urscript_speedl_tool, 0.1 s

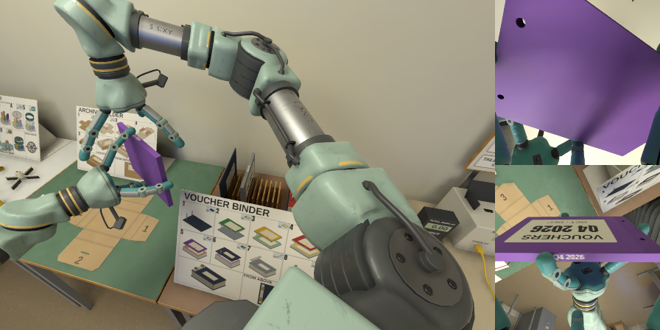R -249 290 425, 0 100 0, 25 0 -97, 142, tips 0 -107 130, 93 54 131, -94 54 131. L -238 361 414, 71 5 71, -37 88 31, 142, tips 0 92 140, 76 -43 142, -81 -46 139. Base. Head -49 40. Camera 724, 0 65 76, 100 0 0

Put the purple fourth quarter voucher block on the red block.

speedl(in_tool([0.000, 0.000, 0.000, 0.00, 0.00, 0.00]), a=5) # right
rq_move(0) # right
set_thumb([0.000, 0.000, 0.000]) # right
set_index([0.000, 0.000, 0.000]) # right
set_middle([0.000, 0.000, 0.000]) # right
speedl(in_tool([0.000, 0.000, 0.000, 0.00, 0.00, 0.00]), a=5) # left
rq_move(0) # left
set_thumb([0.000, 0.000, 0.000]) # left
set_index([0.000, 0.000, 0.000]) # left
set_middle([0.000, 0.000, 0.000]) # left
set_base([0.000, 0.000, 0.00])
set_head([0.00, 0.00])
